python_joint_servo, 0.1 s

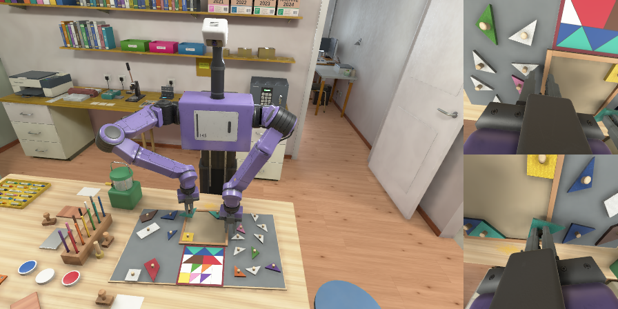R joints 91 35 49 129 -98 -70 104, 288 -115 73, 0 0 -100, 30 -96 0, 10. L joints 113 3 29 109 -68 -32 89, 391 85 70, 0 0 -100, -7 -100 0, 23. Torso joints 804. Base. Camera 1161 67 907, -86 1 -51, -1 100 4
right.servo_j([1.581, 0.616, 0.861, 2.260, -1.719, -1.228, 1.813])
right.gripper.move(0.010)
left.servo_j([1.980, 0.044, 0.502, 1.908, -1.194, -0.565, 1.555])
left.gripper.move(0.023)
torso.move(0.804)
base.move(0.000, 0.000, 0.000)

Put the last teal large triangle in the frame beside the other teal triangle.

right.servo_j([1.512, 0.525, 0.897, 2.266, -1.746, -1.285, 2.366])
right.gripper.move(0.007)
left.servo_j([1.984, 0.044, 0.427, 1.927, -1.238, -0.480, 1.684])
